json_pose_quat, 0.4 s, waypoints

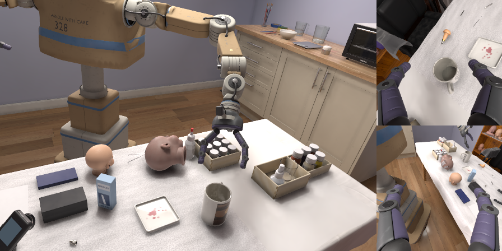R 381 -110 351, -26 87 -41, 95 31 6, 126, tips 0 -74 146, 0 74 147. L 453 685 200, 75 8 -65, -15 -95 -29, 107, tips 0 62 146, 0 -62 147. Camera 1093 707 676, -84 -17 -51, -26 96 11
{"right": {"position": [0.381, -0.110, 0.351], "rotation": [0.423, -0.479, -0.690, -0.340], "gripper": 0.126, "thumb": [0.000, -0.074, 0.146], "index": [0.000, 0.074, 0.147]}, "left": {"position": [0.453, 0.685, 0.200], "rotation": [0.102, -0.901, 0.126, -0.403], "gripper": 0.107, "thumb": [0.000, 0.062, 0.146], "index": [0.000, -0.062, 0.147]}}

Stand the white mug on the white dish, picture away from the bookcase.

{"right": {"rotation": [0.422, -0.479, -0.690, -0.341]}, "left": {"position": [0.436, 0.696, 0.157], "rotation": [0.021, -0.915, -0.051, -0.399], "index": [0.000, -0.061, 0.146]}}
